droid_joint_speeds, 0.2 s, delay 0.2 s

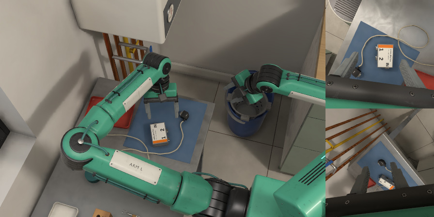R joints 94 -5 -85 84 84 -62 -55, 522 291 1061, 14 54 -83, -52 -67 -53, 44. L joints 8 108 -7 113 120 -98 37, 370 502 1065, -29 -13 -95, -30 95 -4, 86. Torso joints 612. Camera -290 225 2238, 49 20 -85, 30 -95 -6

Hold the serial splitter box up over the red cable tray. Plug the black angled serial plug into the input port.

[-0.06, -0.11, -0.12, -0.04, -0.20, 0.31, -0.94, 0.60, 0.04, 0.01, -0.23, 0.08, -0.01, 0.06, 0.15, 0.22, 0.003]
